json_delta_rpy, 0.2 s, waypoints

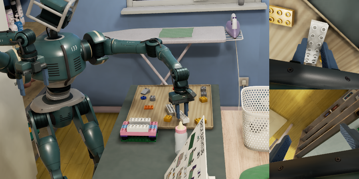R 433 -250 326, 1 0 -100, -35 94 -1, 110. L 575 380 50, 0 0 -100, -23 -97 0, 30. Base. Camera 1961 -648 945, -80 45 -40, 52 85 -7

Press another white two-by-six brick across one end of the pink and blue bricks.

{"right": {"position": {"x": 0.1, "y": -0.1, "z": -0.1}}, "left": {"position": {"x": 3.8, "y": -36.4, "z": 27.8}, "rotation": {"roll": 0.0, "pitch": 0.0, "yaw": -5.7}, "grip": 0.17}}
